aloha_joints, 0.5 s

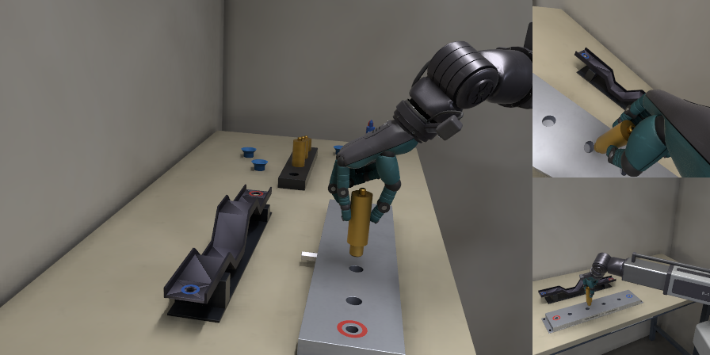R joints -64 93 149 -26 -66 47, 419 625 930, 1 0 -100, 92 38 1, 22, tips 15 26 122, 24 64 123, 6 62 122, -8 28 65, -17 31 57. Torso joints 593. Base. Camera 122 1294 1214, 54 -78 -32, -81 -58 4
[-1.123, 1.631, 0.149, -0.459, -1.154, 0.813, 0.24, 0.015, 0.026, 0.122, 0.024, 0.064, 0.123, 0.006, 0.062, 0.122, -0.008, 0.028, 0.065, -0.017, 0.031, 0.057, 0.593, 0.000, 0.000, 0.000]

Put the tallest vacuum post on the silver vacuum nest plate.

[-1.141, 1.620, 0.153, -0.464, -1.151, 0.835, 0.08, 0.017, 0.046, 0.115, 0.022, 0.053, 0.120, 0.005, 0.053, 0.119, -0.008, 0.028, 0.064, -0.016, 0.031, 0.057, 0.593, 0.000, 0.000, 0.000]
